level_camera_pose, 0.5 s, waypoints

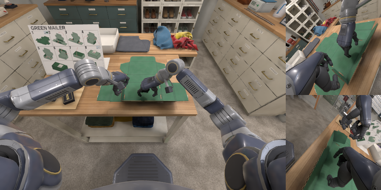R 27 514 367, 0 100 0, -100 0 6, 40, tips 13 10 119, 16 87 122, 6 44 74, -10 40 66, -21 39 59. L -107 445 356, 1 100 1, -48 2 -88, 18, tips 17 -23 107, 18 -69 106, 7 -44 68, -9 -40 60, -22 -40 54. Base. Head 0 54. Camera 541, 0 81 58, 100 0 0
R507629342500600500400500506040t500500500i500500500m500500500r500500500l500500500 L473611339501600501452502412018t500500500i500500500m500500500r500500500l500500500 B500500500 E500500

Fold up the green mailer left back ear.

R510625357500600500400500506043t502497501i499500499m500499500r500500499 L460610361505600504427506432029t498507500i499491501m500500506r499500505l500500505 E499500
